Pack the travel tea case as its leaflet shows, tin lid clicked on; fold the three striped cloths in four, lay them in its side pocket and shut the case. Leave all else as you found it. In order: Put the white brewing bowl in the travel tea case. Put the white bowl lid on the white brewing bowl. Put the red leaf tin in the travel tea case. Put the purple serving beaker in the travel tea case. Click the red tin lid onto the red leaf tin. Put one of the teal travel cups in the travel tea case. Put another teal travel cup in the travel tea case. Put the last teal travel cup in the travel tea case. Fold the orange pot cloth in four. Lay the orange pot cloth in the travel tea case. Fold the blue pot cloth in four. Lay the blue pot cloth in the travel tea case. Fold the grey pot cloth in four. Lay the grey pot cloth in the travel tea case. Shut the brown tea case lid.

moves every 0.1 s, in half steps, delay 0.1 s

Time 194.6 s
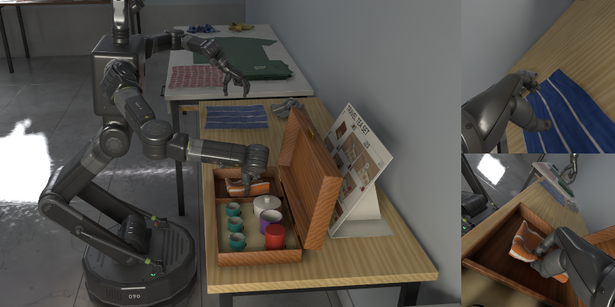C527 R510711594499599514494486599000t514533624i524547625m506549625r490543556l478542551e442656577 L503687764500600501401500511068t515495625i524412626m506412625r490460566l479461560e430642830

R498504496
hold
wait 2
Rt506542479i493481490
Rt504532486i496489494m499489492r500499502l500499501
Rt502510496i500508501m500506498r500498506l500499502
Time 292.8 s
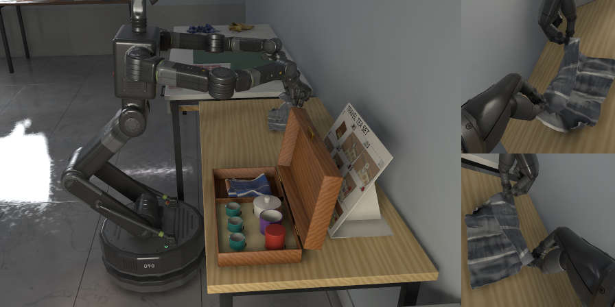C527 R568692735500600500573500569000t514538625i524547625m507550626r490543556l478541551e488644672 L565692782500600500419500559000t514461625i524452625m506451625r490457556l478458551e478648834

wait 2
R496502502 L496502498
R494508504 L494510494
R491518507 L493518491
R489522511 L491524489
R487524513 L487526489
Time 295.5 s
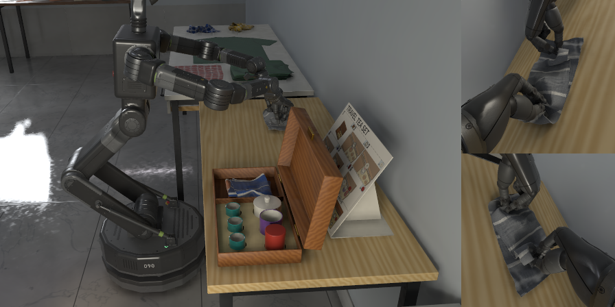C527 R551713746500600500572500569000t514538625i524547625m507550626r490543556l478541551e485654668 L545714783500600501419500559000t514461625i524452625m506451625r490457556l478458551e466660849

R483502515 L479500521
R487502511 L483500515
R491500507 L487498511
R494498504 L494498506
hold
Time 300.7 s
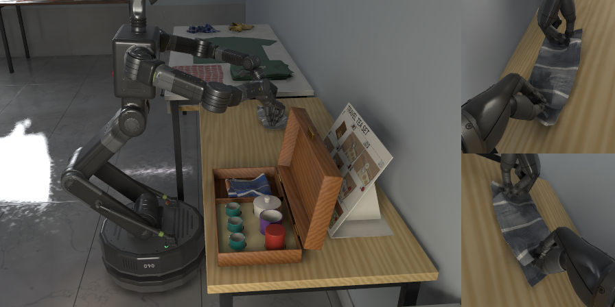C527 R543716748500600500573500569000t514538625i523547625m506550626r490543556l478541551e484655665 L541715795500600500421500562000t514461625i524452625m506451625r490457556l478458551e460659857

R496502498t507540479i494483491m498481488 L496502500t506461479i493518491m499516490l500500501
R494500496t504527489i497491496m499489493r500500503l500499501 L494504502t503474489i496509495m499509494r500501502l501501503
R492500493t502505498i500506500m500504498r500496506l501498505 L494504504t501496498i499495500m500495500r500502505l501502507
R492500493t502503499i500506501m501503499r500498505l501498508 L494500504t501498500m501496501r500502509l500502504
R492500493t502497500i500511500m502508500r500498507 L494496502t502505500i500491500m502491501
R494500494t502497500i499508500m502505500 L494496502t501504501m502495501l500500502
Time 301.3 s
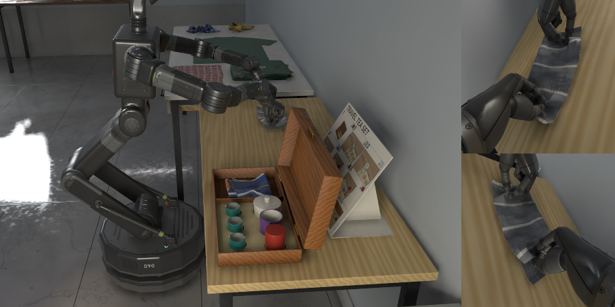C527 R542716747500600500573500569000t515540624i524554625m506555625r490541563l479539558e483656664 L540716795500600500421500562001t515461625i524446625m506445625r490460564l478461556e459660858

R494500494t501490500i499513499m502510500r500499503 L494498504t501509500i500489500m502490500r500500502
R494500494t501493500i500504500m500503500r500500501 L494498504t500502500i500498500m501498500
R492498493t500487500i500507500m499506500 L494498504t500506500i500495500m500495500l500500502
Rt500489500i500502500 L494496504t500502500i500499500m499499500
R494498496t500484500i500508500m500509500 L492498503t500508500i500493500m499493500e500492506
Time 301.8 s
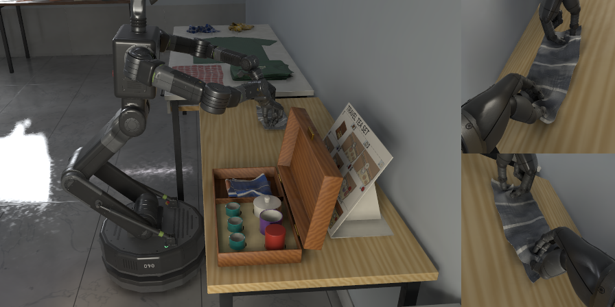C527 R541717746500600500573500569021t516528623i523565625m506564625r490540566l479539559e483656663 L539716796500600500421500562017t515469625i524437625m507437626r490460566l478461559e458660859

R494498496t500489500i500503500m500504500 Lt500502500i500499500m500499500l501500501
R494498494t500486500i500507501m500508501 L494498502t500506500i500494500m500494500
R494498494t500486500i500509501m500509501 L494498504t500510500i500491500m500491500
R494498494t499492500m500508500 L492498503t500511500i500489500m500489500
R494500496t499502501i500506500m500507500 L492498503
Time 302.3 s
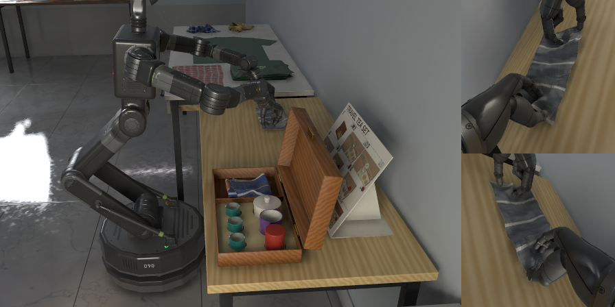C527 R540716745500600500573500569051t515509624i523575626m506575625r490540566l479539559e482656661 L537716797500600500421500562038t515480625i524426625m506426626r490460566l479461560e458659860

Rt500507501i500504500 Lt500504500
Rt500507500i500496499m500497499
Rt501511499i500492499m500492499r500501498l500500498
Rt501514498i500489498m500490498r500500497
R496498500t500510499i500492499m500493499l501500497
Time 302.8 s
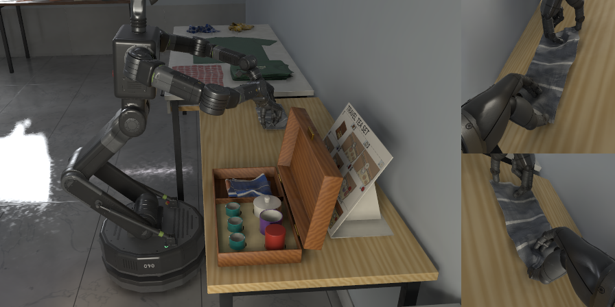C527 R540717744500600500573500569033t516522623i523571624m506571624r490541564l479539558e482656661 L537716798500600500421500562045t515483625i524423625m506423626r490460566l479461560e457659861

Rt500504500i500495500m500496500r500500497
Rt499499501m500498501r500500497l501500498
Rt500497501m500498501l500500498
Ri500498501r500501498
Rt500499500m500498500l500501499
Rr500501501l500501501
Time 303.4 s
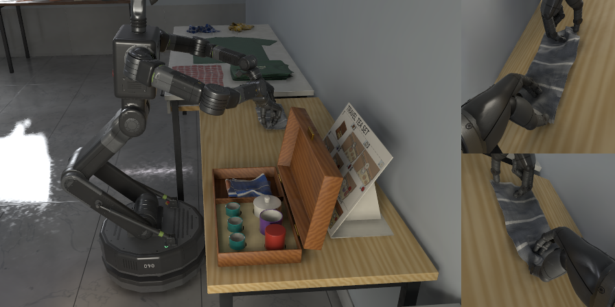C527 R540717744500600500573500569026t516524624i524565626m506565624r490541560l479540554e482656661 L537716798500600500421500562045t515483625i524423625m506423626r490460566l479461560e457659861

Rl500500502
R498492498i500498500m500499501r500500503 L498492500
R498480498l500499502 L498484498
R500468502498494500500t500499501i500501500m500501501 L498472500
R499462508498486500500t500495500i500507500m500506500r500500502l500500502 L496462502
R501464516500478500500t500497500i500508500m500507500 L491456509500498500500
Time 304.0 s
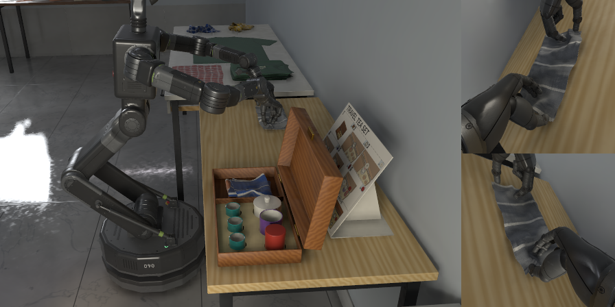C527 R540712745500600499570501572028t515523624i524566626m506566625r491541563l479539557e483653661 L537712798500600500421500562045t515483625i524423625m506423626r490460566l479461560e457657861

R501468522500472500500t500492500i500512500m500512500r499500502l500500502 L487458515500494500500
R500474524500468500500t500499500i500504500m500504500 L483460519500490500500
R500476524500468500500t500494500i500507500m500507500r500499501 L481462519500488500500
R500478526502468500500t500498500i500503500m500503500r500499501 L481462521500488500500
R500478526500468500500t500492500i500508500m500508500 L479464521500490500500
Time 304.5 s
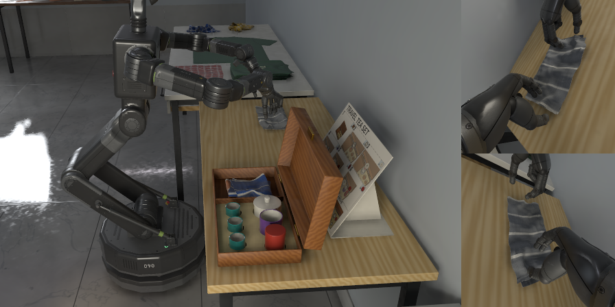C527 R540705751500600500549500587046t515516624i524577626m506577626r490540566l478539559e485651666 L533702802500600500417500555045t515483625i524423625m506423626r490460566l479461560e453653866

R502480526500466500500t500497500i500503500m500503500e514494537 L476468523500490500500
R504482528500466498500t500494500i500506500m500506500e513494541 L470472522500488500500
R504490532502468498500t500497500i500503500m500503500 L466478524500488500500
R504496534500468500500t500495500i500505500m500505500 L464480524500488500500
R506500536500468500500 L464484524500488500500
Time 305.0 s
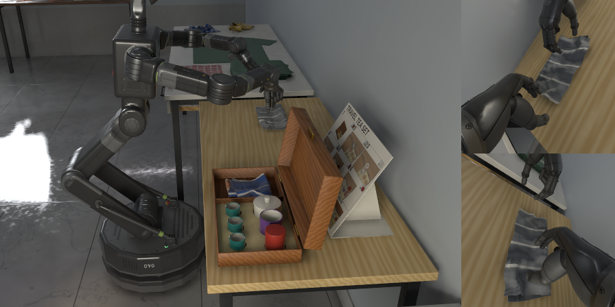C527 R541703759500600500522500598060t515510624i524584626m506584626r490540566l478539559e488651676 L526696809500600500412501547045t515483625i524423625m506423626r490460566l479461560e446649872

R507500539500466500500t500497500i500503500m500503500 L464484524502488502500
R508502537502468500500t500497500i500502500m500502500 L465484522502490502500
R506500532502472498500m500502500 L469484518500490500500
R504500526500478498500i500502500 L473486514500492500500
R503500518500482498500i500501500 L479490511500494500500
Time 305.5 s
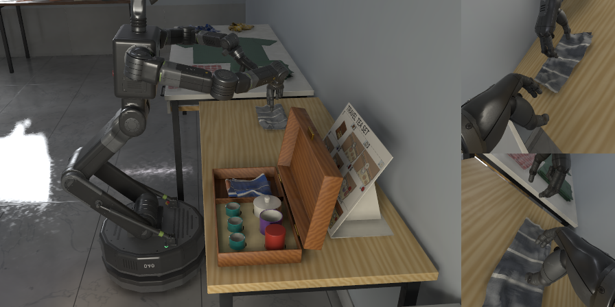C527 R543703768500600500497500600067t515506624i524588626m506588625r490540566l478539559e490652692 L518693814500600500408500538045t515483625i524423625m506423626r490460566l479461560e438647877

R501498512500490500500 L488492505500496500500
R500498504500496500500
hold
L498498498
hold
hold
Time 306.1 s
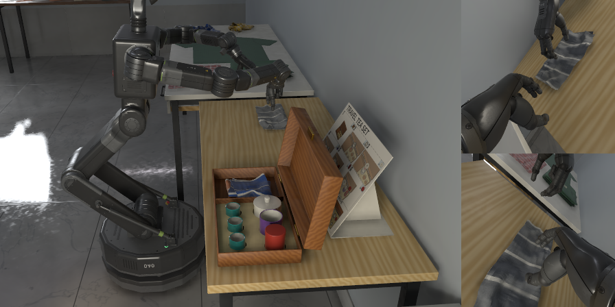C527 R544703770500600500492500600068t515505624i524588626m506588625r490540566l478539559e490651697 L517692815500600500407500537045t515483625i524423625m506423626r490460566l479461560e437647878

hold
R498498496
L498498496
hold
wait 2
R498504498
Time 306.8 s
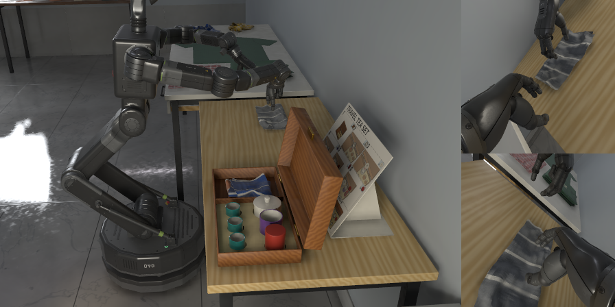C527 R544704770500600500492500600068t515505624i524588626m506588625r490540566l478539559e490651696 L517692815500600500407500537045t515483625i524423625m506423626r490460566l479461560e437647878

R498510498 L498496498
R498520500
R498524502
R498528502
R498528502
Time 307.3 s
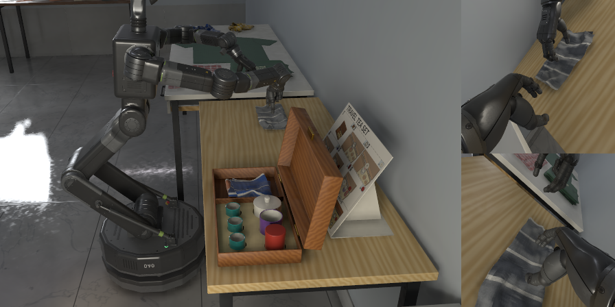C527 R544709770500600500492500600068t515505624i524588626m506588625r490540566l478539559e489654698 L517692815500600500407500537045t515483625i524423625m506423626r490460566l479461560e437647878

R498526502
R498522500
R498516498
R498510500
R498504500
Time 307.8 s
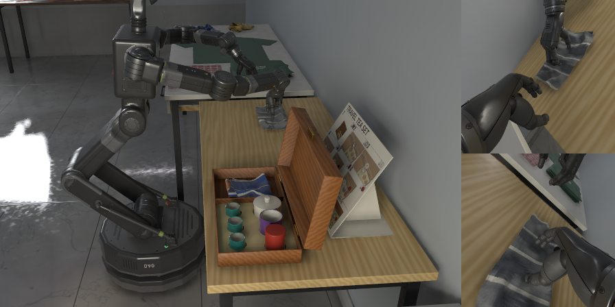C527 R544714771500600500492500600068t515505624i524588626m506588625r490540566l478539559e488657700 L517692815500600500407500537045t515483625i524423625m506423626r490460566l479461560e437647878

hold
R498498498
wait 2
R498500498
R498504498
R498508498
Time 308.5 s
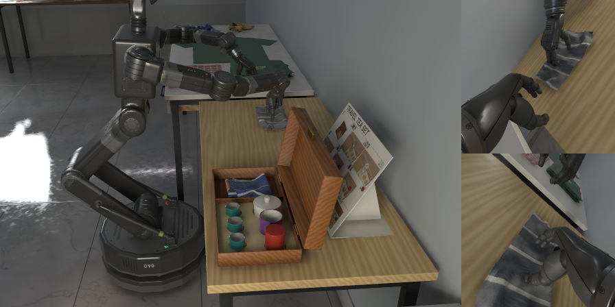C527 R544715771500600500492500600068t515505624i524588626m506588625r490540566l478539559e488657701 L517692815500600500407500537045t515483625i524423625m506423626r490460566l479461560e437647878

R498508500
R498508498
R498508498
R498510496m500501500
hold
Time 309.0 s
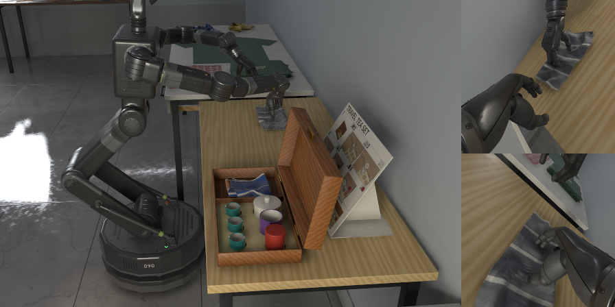C527 R544717771500600501492499600068t515505624i524588626m506588625r490540566l478539559e488658702 L517692815500600500407500537045t515483625i524423625m506423626r490460566l479461560e437647878

R498510496m500502500
hold
Rm500502501
Rm500502501
Ri500501500
Rt500500501
Ri500501499m500503501
Rt500504500i500499499m500498500
R496510496i500495500m500495500
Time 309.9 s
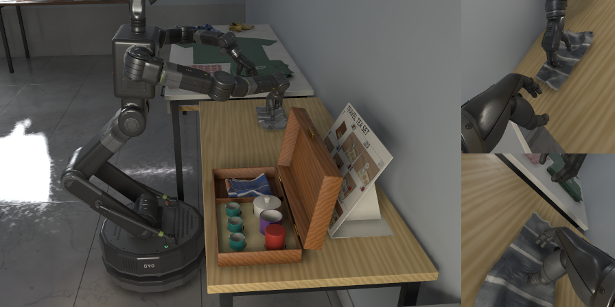C527 R544717771501600501492499600068t515505625i524588625m506588625r490540566l478539559e488658702 L517692815500600500407500537045t515483625i524423625m506423626r490460566l479461560e437647878

R496508496i500493500
Rt500505500m500495500
R498508494t500506500i500494500m500495500
Ri500494500m500495500
Rt500506500
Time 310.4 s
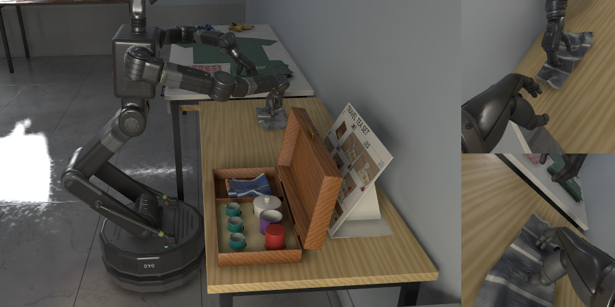C527 R544717771500600501492499600059t515507624i524581625m506582625r490540566l478539559e488658702 L517692815500600500407500537045t515483625i524423625m506423626r490460566l479461560e437647878

Rt500506500i500495500m500496500
Rt500506500i500495500m500496500
Rt500506500m500496500
Rt500506500i500495500m500496500
Rt500506500m500496500
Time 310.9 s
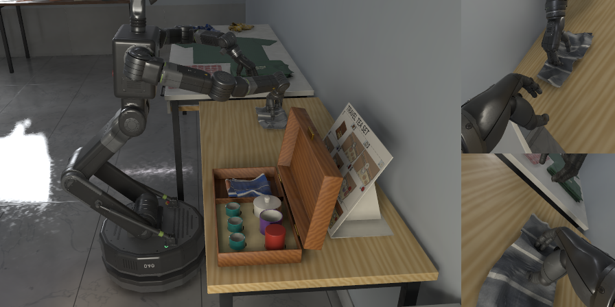C527 R544717771500600501492499600051t515510624i524577625m506576625r490540566l478539559e488658702 L517692815500600500407500537045t515483625i524423625m506423626r490460566l479461560e437647878

Ri500496500m500496500
Rt500506500i500496500m500496500
Ri500496500m500496500
Rt500506500i500496500m500496500
Ri500496500m500496500
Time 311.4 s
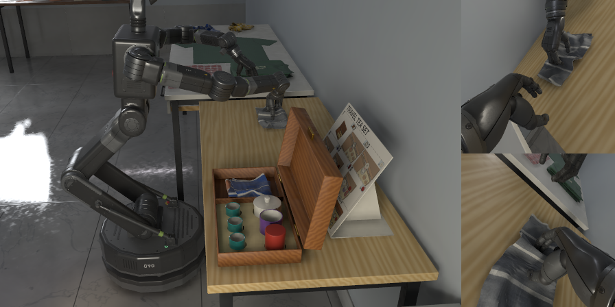C527 R544717771500600501492500600043t514514624i524572625m506571625r490540566l478539559e488658702 L517692815500600500407500537045t515483625i524423625m506423626r490460566l479461560e437647878

Rt501506500i500496500m500496500
Ri500496500m500496500
Rt501506500i500496500m500496500
Ri500496500m500496500
Rt500506500i500496500m500496500
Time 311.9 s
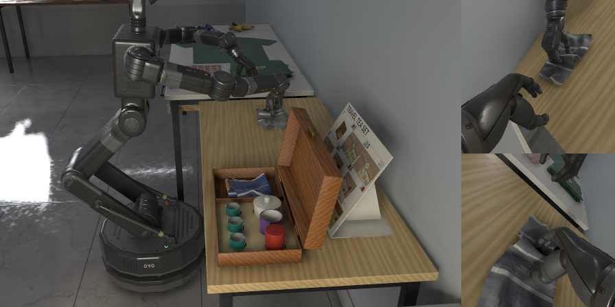C527 R544717771500600500492500600034t515517624i524567625m506566625r490540566l478539559e488658702 L517692815500600500407500537045t515483625i524423625m506423626r490460566l479461560e437647878

Rt500506500i500496500m500496500
Rt500506500i500496500m500496500
Rt500507500i500496500m500496500
Ri500496500m500495500
R496508496t501508500i500496500m500495500
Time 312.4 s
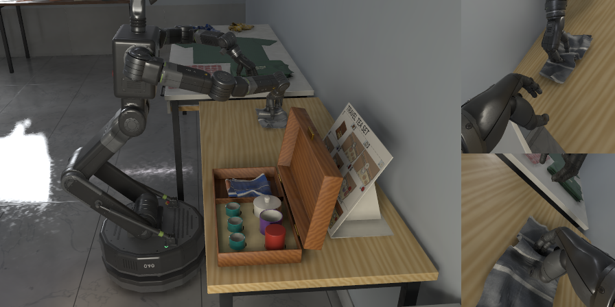C527 R544717771500600500492500600025t514520625i524561625m506560625r490540566l478539559e488657702 L517692815500600500407500537045t515483625i524423625m506423626r490460566l479461560e437647878

Rt501502499i500496500m500495500
Ri500496500m500495500
Ri500496500m500495500
Rt501501500i500496500m500495500
Ri500496500m500495500
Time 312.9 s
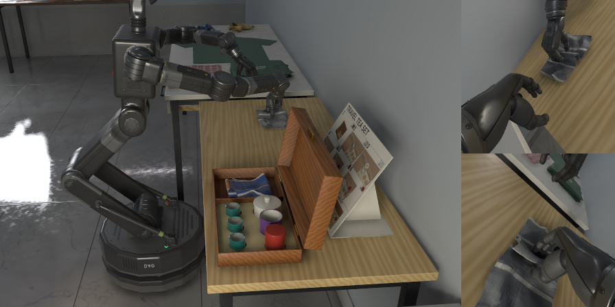C527 R544717771500600500492500600017t515521624i524554625m506553625r490540566l478539559e488658702 L517692815500600500407500537045t515483625i524423625m506423626r490460566l479461560e437647878

Ri500497500m500495500
Ri500497500m500495500
R498508496i500497500
Ri500497500
Rt500504500i500499500
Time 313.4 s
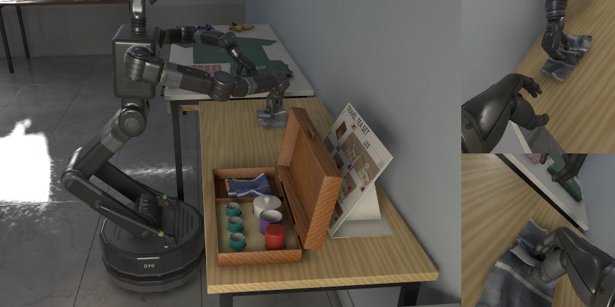C527 R544717771500600500492500600011t515521624i524548625m506546625r490540566l478539559e488658702 L517692815500600500407500537045t515483625i524423625m506423626r490460566l479461560e437647878

R498510494t502520496i498495498m499493496r500501499l501500499
Rt503535489i496489494m498486492r500500497l501500497
R496508496t505544481i494483491m497482488
Ri494483491r500500497
Rr500500497l501500498
